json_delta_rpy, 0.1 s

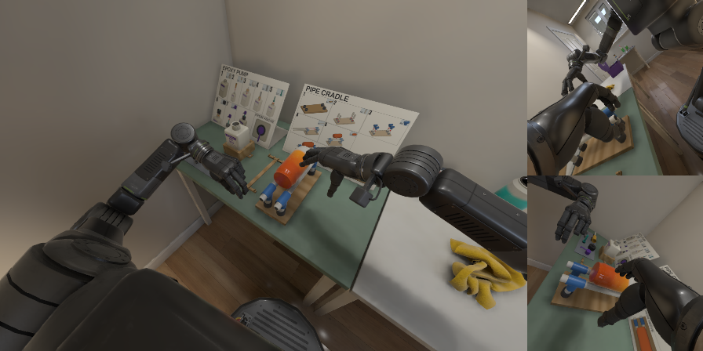R 452 56 200, 14 29 -95, 41 85 32, 96, tips 15 -9 124, 21 103 125, 4 102 125, -12 103 121, -27 99 105. L 349 263 141, -3 -50 -87, 17 85 -50, 32, tips 15 -23 124, 24 -71 125, 6 -71 126, -10 -40 66, -21 -39 59. Base. Head 26 46. Camera 87 36 592, 59 30 -75, 43 -90 -2

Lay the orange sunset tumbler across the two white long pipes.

{"right": {"position": {"x": -0.6, "y": -0.5, "z": -0.6}, "grip": 0.99}}
